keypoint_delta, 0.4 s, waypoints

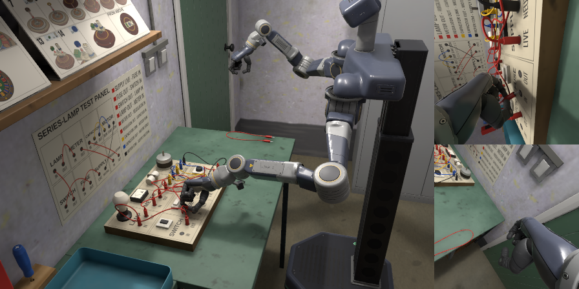R 80 604 1719, -1 100 0, -99 -1 -14, 10, tips 17 29 106, 17 65 108, 6 44 74, -10 40 66, -22 39 59. L -147 812 983, -53 61 -58, 74 -1 -67, 0, tips 18 -36 105, 19 -56 107, 6 -45 63, -10 -42 56, -22 -42 51. Base. Camera 874, -2 50 87, 100 5 0

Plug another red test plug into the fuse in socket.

R500500500496500499505500500t500500500i500500500m500500500r500500500l500500500 L504504502501500499501500499t502487493i503512493m500500501r500500501l501500500 B500500500
